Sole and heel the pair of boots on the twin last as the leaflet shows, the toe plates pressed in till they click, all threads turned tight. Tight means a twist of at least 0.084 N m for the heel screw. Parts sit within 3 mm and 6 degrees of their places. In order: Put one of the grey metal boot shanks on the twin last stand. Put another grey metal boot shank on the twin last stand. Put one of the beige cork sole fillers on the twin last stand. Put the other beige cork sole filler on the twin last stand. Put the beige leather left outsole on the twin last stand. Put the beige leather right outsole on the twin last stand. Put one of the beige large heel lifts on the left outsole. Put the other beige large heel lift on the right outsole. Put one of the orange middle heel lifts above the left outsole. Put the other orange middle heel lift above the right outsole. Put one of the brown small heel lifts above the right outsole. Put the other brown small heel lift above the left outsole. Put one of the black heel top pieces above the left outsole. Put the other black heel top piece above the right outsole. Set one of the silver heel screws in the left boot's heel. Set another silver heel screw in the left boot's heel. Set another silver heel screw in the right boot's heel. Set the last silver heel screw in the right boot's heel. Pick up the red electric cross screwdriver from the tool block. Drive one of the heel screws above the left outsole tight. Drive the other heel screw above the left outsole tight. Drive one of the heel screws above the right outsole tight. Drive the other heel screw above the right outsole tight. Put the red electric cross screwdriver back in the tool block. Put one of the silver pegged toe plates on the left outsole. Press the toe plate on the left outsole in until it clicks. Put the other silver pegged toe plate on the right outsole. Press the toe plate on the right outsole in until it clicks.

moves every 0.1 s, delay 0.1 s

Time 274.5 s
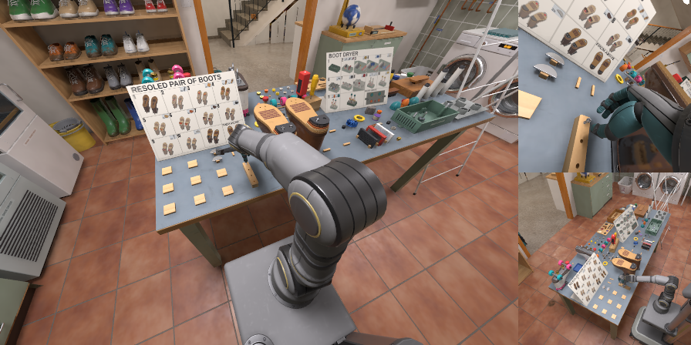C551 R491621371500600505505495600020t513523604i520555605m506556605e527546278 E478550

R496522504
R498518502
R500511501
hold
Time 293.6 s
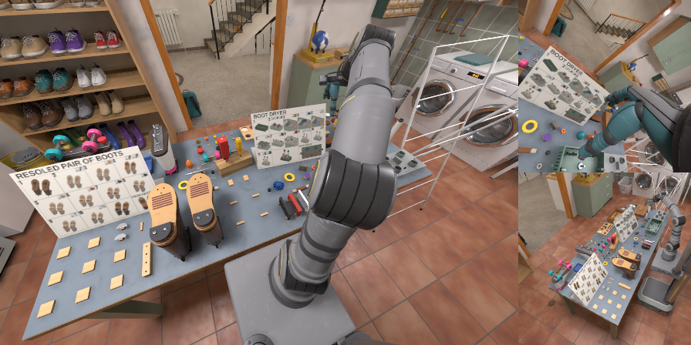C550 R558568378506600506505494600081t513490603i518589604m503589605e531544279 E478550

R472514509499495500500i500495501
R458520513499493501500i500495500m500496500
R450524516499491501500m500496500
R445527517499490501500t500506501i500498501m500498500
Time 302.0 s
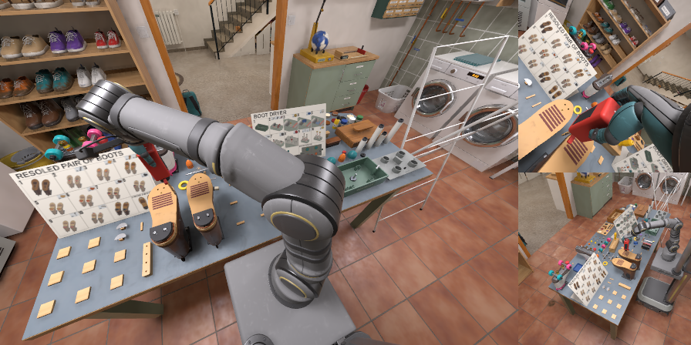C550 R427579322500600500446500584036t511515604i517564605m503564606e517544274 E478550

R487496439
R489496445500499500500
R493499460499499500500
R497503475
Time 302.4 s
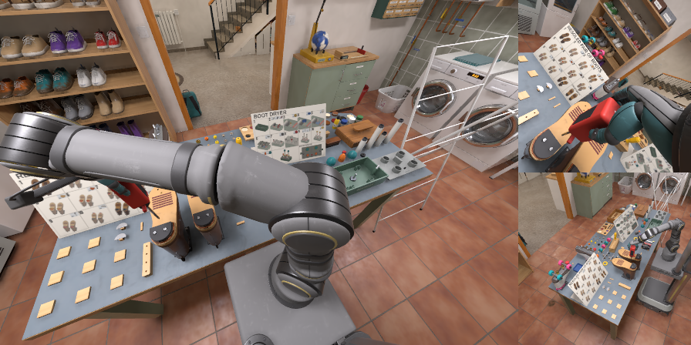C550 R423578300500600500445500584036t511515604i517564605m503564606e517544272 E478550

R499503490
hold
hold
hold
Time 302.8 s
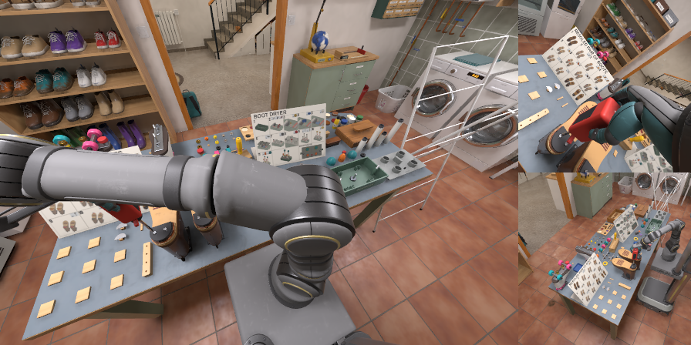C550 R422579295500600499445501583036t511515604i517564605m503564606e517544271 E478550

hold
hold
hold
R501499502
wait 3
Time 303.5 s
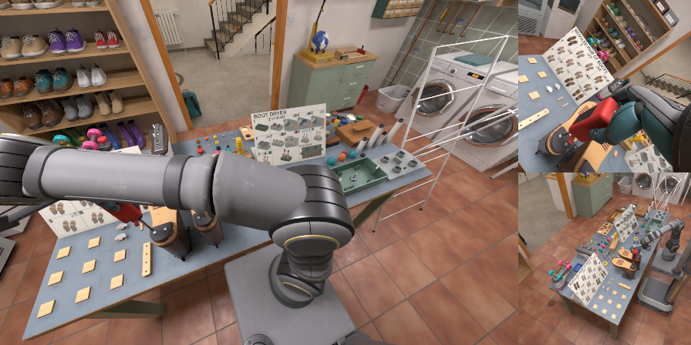C550 R422579296500600499445501583036t511515604i517564605m503564606e517544271 E478550

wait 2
R501501501
R501504501t503527492
R501505501
R501504501
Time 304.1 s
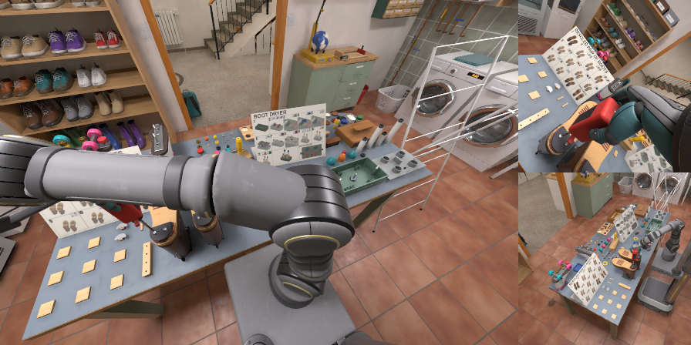C550 R422581296500600499445501583036t512515604i517564605m503564606e517544271 E478550

hold
hold
hold
R501501501
R501502501
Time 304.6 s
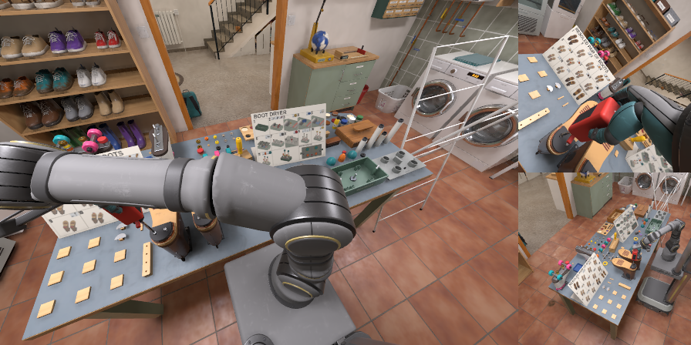C550 R422582296500600499445501583036t512515604i517564605m503564606e517544271 E478550

R501503501
R501504501
hold
R501505502
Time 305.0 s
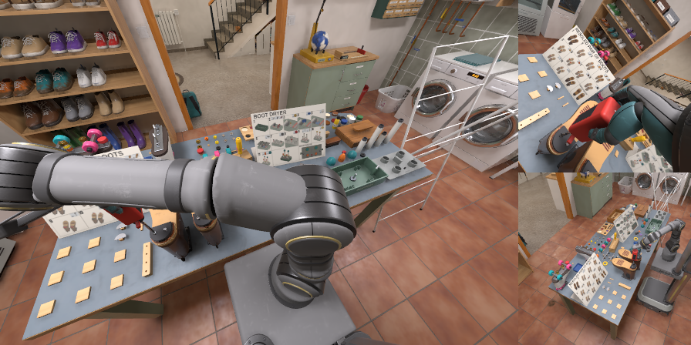C550 R422582296500600499445500583036t512515604i517564605m503564605e517544271 E478550

R500506502
hold
R500506501
R500506501
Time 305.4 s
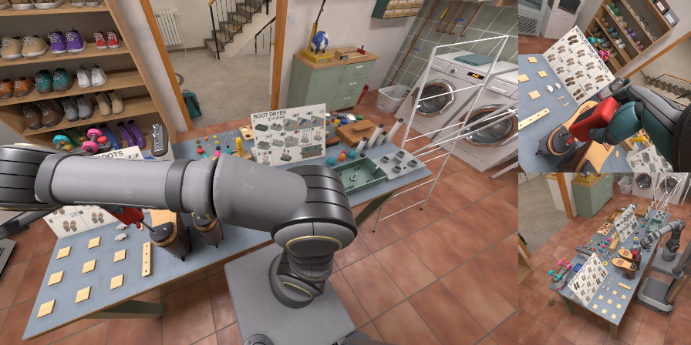C550 R422582296499600499445500583036t512515604i517564605m503564605e517544271 E478550

R500507501
hold
R500507502
hold
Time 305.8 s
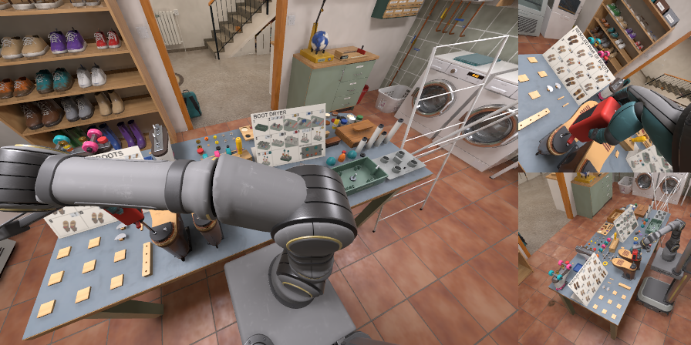C550 R422583296499600499445500583036t512515604i517564605m503564605e517544271 E478550

R501507502
R501507501
R500507501
R500507501
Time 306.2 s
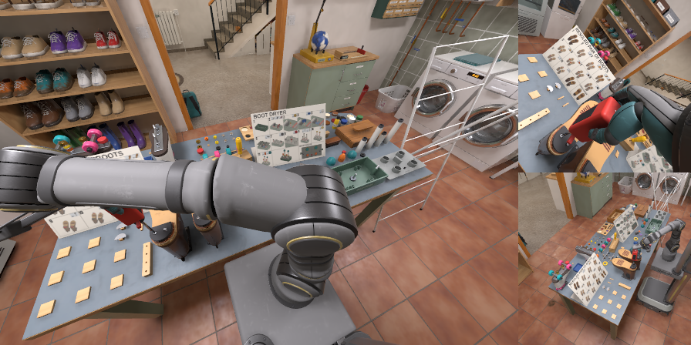C550 R422583296499600499445500583036t512515604i517564605m503564605e517544271 E478550

R500507502
R500508502
hold
hold
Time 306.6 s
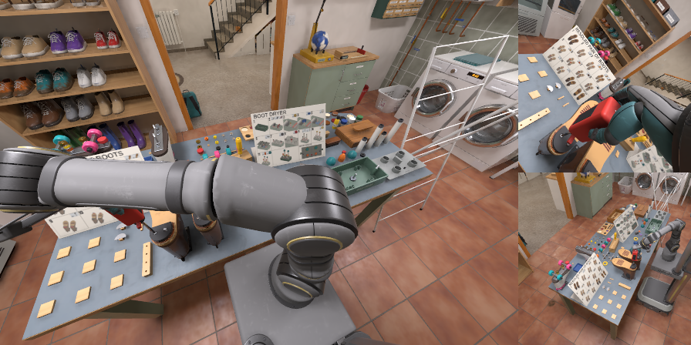C550 R422583296499600499445500583036t512515604i517564605m503564605e517544271 E478550

hold
R500507501
hold
hold
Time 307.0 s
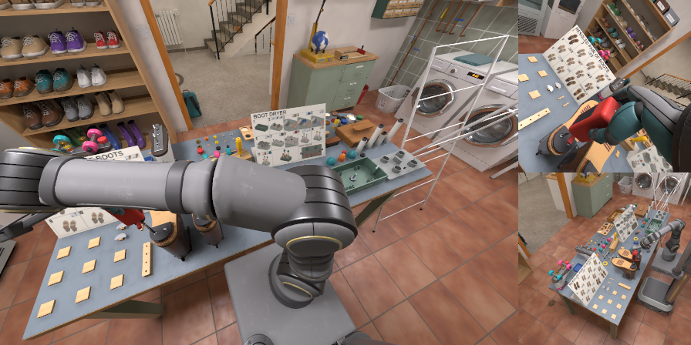C550 R422584296499600499445500583036t512515604i517564605m503564605e517544271 E478550

hold
hold
R501506502
Rt508527492
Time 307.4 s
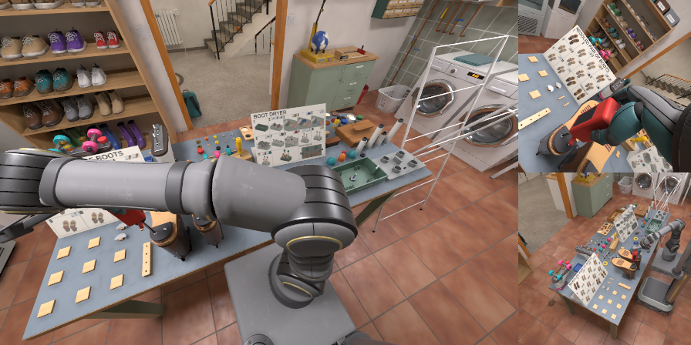C550 R422584296499600499444500583036t507515604i518563605m503565605e517544271 E478550

hold
Rt514528493i499488497m500486496
hold
Rt519529493
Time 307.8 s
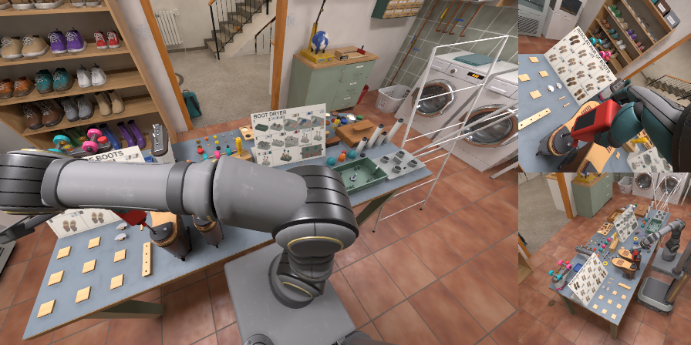C550 R421584295499600500443500582035t500515603i519560605m505565605e517544271 E478550

Rt523529493i498491498m498485496
hold
R502502503t525530492
R501500502499501499500
R501498502500495499500
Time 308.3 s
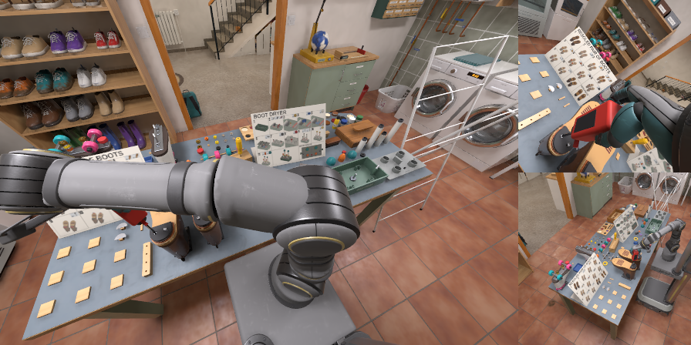C550 R422584296499600500443500582035t501515603i519560605m506565605e517544271 E478550

R501497502500488500500
R501497502500483500500
R501496502499481500500
R500491501500481500500t519530491i497488497m498486496
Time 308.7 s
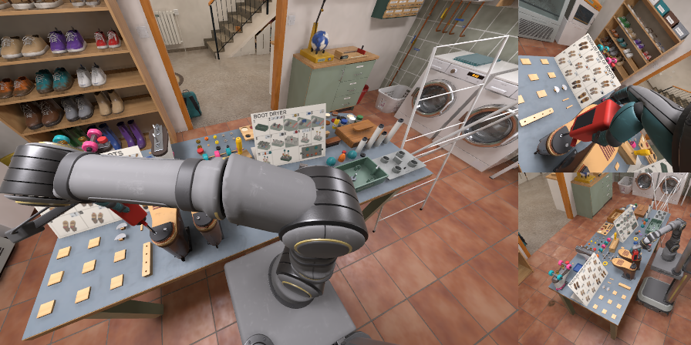C550 R422583296500600500429500571036t507514604i519561605m505564605e521543270 E478550

R500487501500482500500
R500486500500489501500
R501487500500495501500t502528492i500485496m500489497
R502488500
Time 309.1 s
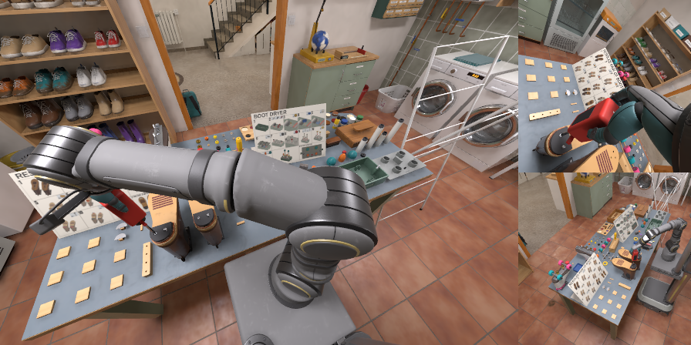C550 R420586298501600499416501554036t515514605i516563605m503564606e521547272 E478550

hold
hold
hold
hold
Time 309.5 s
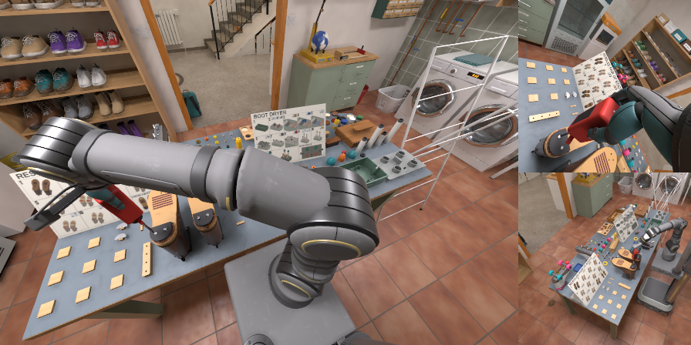C550 R422580296500600499416500555036t514514605i517563605m503563606e522543270 E478550

R502501501
R502501501
R501501501
hold
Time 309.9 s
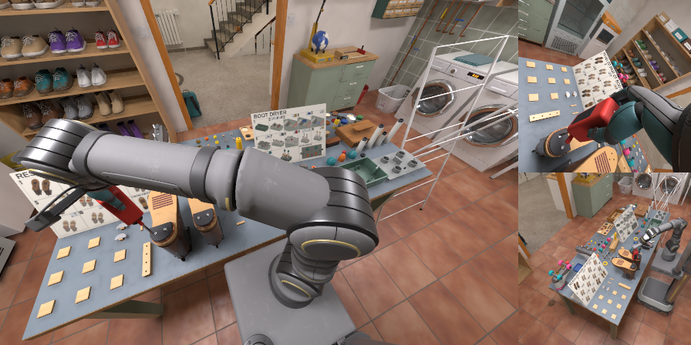C550 R422581296500600499416500555036t514514605i517563605m503563606e522543270 E478550

hold
hold
R504498502500505500500
R507497503500511500500t502528492i500484496
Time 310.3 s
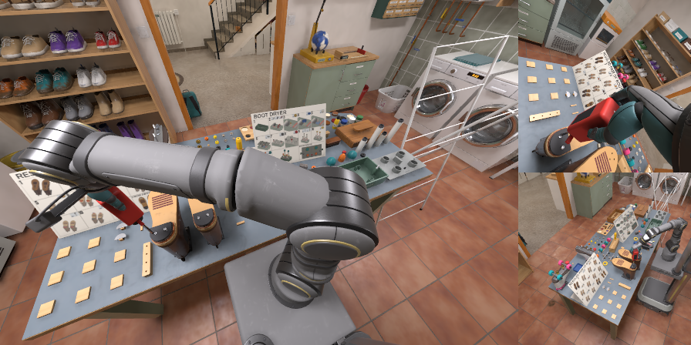C550 R422581296500600499417500556036t514514605i517563605m503563606e522543270 E478550

R510496504500517500500
R511496504500520500500
R512497505500521500500
R512497505500520500500
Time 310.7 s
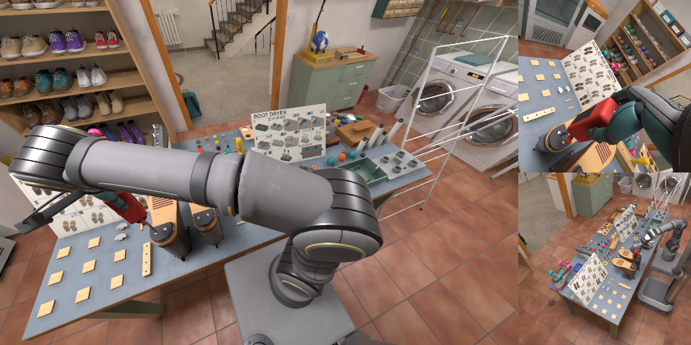C550 R425580297500600499432500573036t514514605i517563605m503563606e523543269 E478550

R511498505500516500500
R511499504500511500500
R508500504
R505500503500502500500
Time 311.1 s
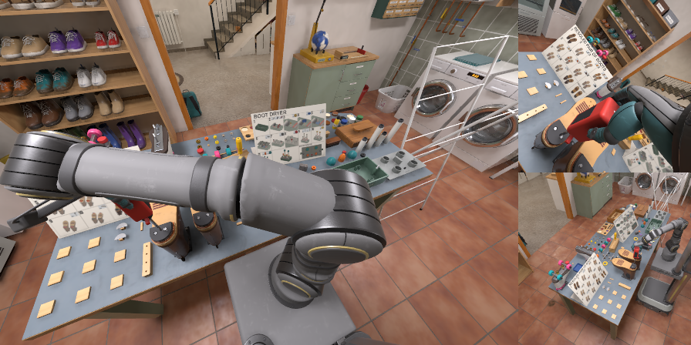C550 R429580298500600499444500583036t514514605i517563605m503563606e524543269 E478550

hold
hold
Rt503528492
hold
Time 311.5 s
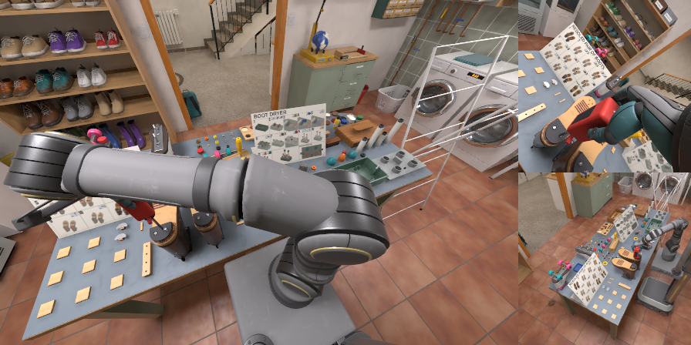C550 R429580298500600500445500583036t514514605i517563605m503563606e524543269 E478550

hold
R500497501
hold
hold
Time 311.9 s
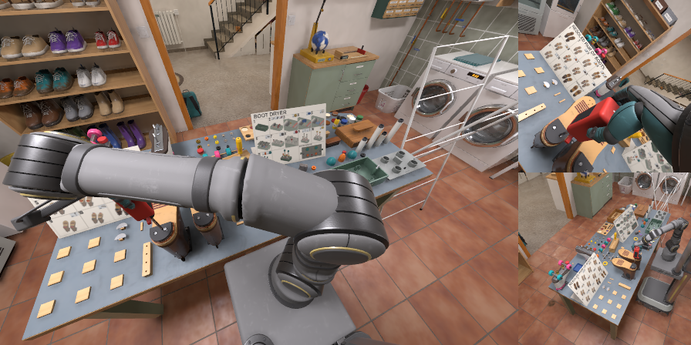C550 R429580298500600499444500583036t515514605i517563605m503563606e523543269 E478550

R501498501
hold
hold
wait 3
R503500504
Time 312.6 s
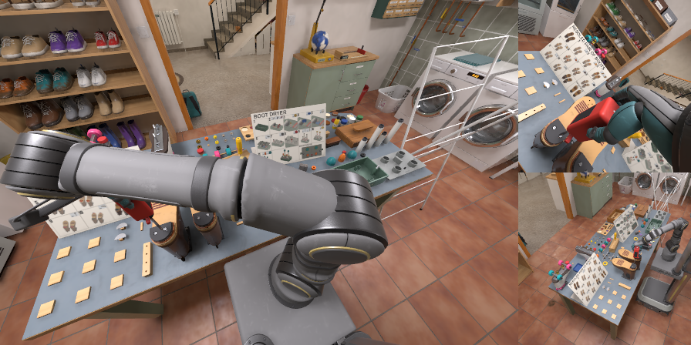C550 R429580298500600500444500583036t515514605i517563605m503563606e523543269 E478550

R504501506
R504502506
R503503503
hold
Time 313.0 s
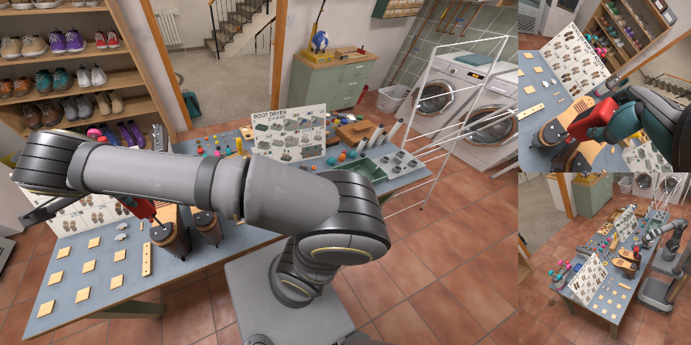C550 R430581300500600500444500583036t515514605i517563605m503563606e524543268 E478550

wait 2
R501500501
R501502501
R501503501
R500504501
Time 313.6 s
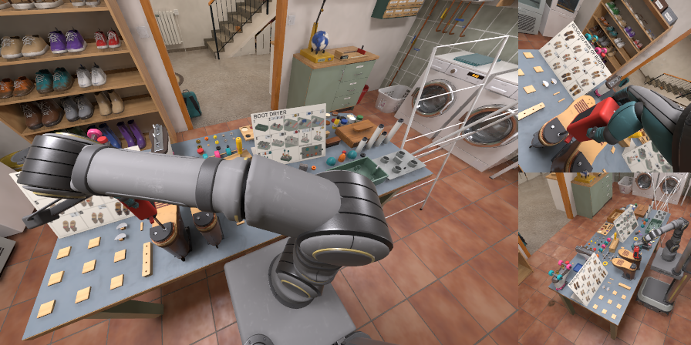C550 R430582299500600500444500583036t515515605i517563605m503563606e525543268 E478550

R500504502
R500505502
hold
R500506501
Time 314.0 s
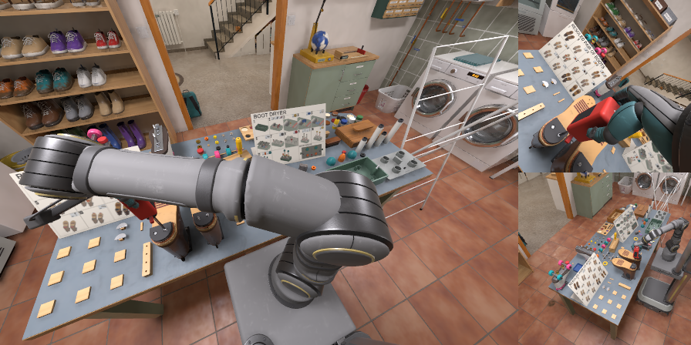C550 R430582300499600500444500583036t515515605i517563605m503563606e524543268 E478550

R500506501
R500506501
R500507501
Rt500527492
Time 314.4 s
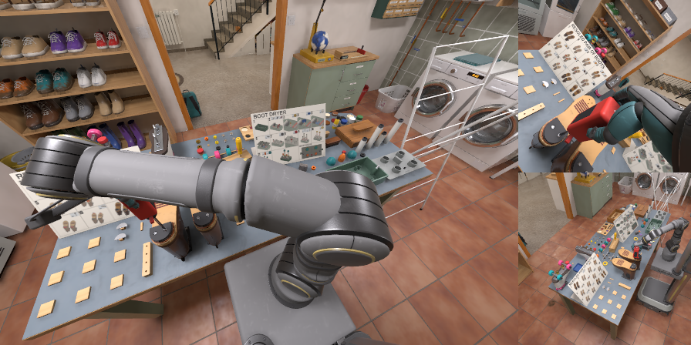C550 R430582300499600500444500583036t515515605i517563605m503563606e524543268 E478550

R500507501
hold
R500507502
hold
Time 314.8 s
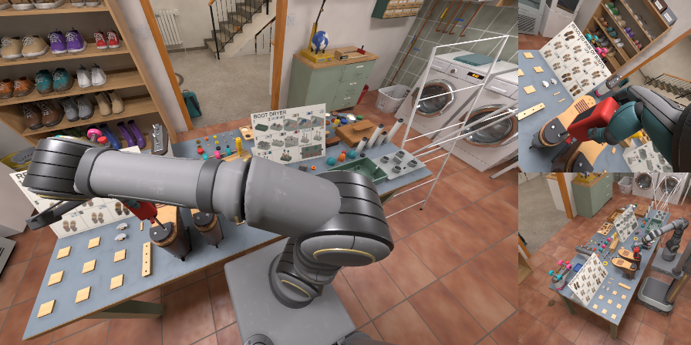C550 R430583300499600500444500583036t514514604i517563605m503563606e524543268 E478550

R500507502
R500507501
R500507501
R501507501t503528492
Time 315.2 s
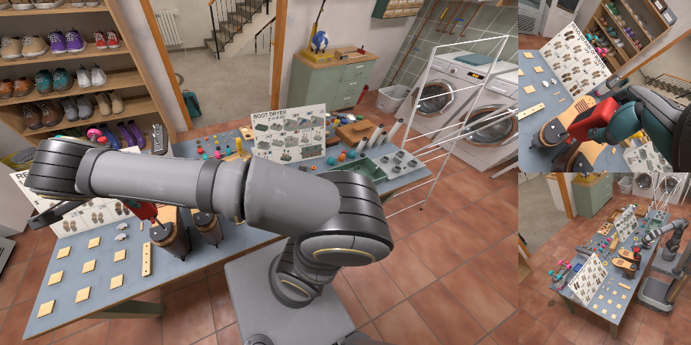C550 R430583300499600500444500583036t514514604i517563605m503563606e524543268 E478550

hold
R500507502
R500507502
hold
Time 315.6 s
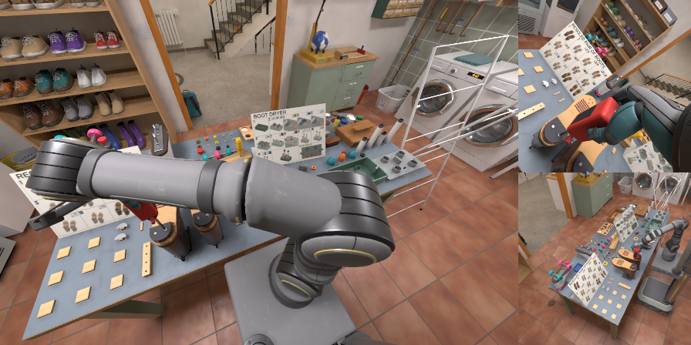C550 R430583300499600500444500583036t514514604i517563605m503563605e524543268 E478550

R500507501
R500507501
hold
hold
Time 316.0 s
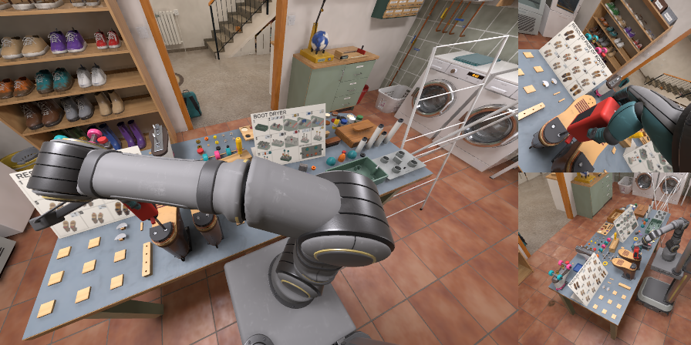C550 R430583300499600500444500583036t514514604i517563605m503563605e524543268 E478550

hold
hold
hold
Rt509528492m500487496
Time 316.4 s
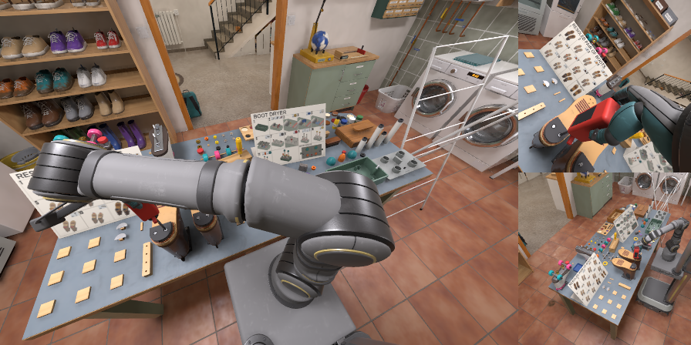C550 R430584299499600500444500583036t508515604i518562605m504565606e525543268 E478550

hold
Rt517529492i498487497
R501505503t521530492i498489498
Rt523530492
